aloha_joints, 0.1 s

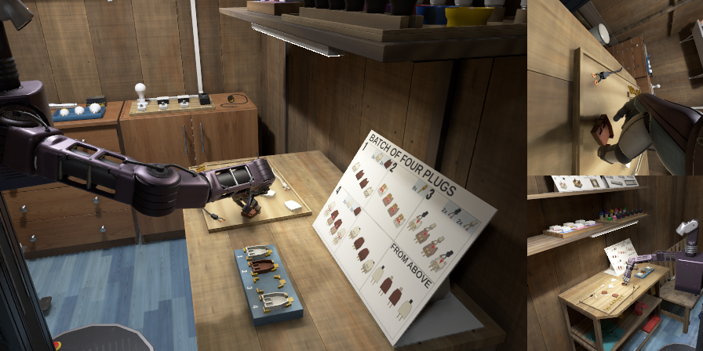R joints 69 36 -79 61 122 -65 -122, 581 -121 33, 42 27 -87, -53 85 0, 29, tips 13 10 104, 12 68 105, 5 37 62, -9 34 55, -18 33 50. Torso joints 621. Base. Camera 270 -1044 587, 33 85 -42, 93 -37 -2
[1.205, 0.634, -1.370, 1.064, 2.124, -1.138, -2.134, 0.36, 0.013, 0.010, 0.104, 0.012, 0.068, 0.105, 0.005, 0.037, 0.062, -0.009, 0.034, 0.055, -0.018, 0.033, 0.050, 0.621, 0.000, 0.000, 0.000]

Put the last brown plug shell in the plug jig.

[1.188, 0.621, -1.365, 1.039, 2.121, -1.135, -2.157, 0.36, 0.013, 0.010, 0.104, 0.012, 0.068, 0.105, 0.005, 0.037, 0.062, -0.009, 0.034, 0.055, -0.017, 0.033, 0.049, 0.621, 0.000, 0.000, 0.000]
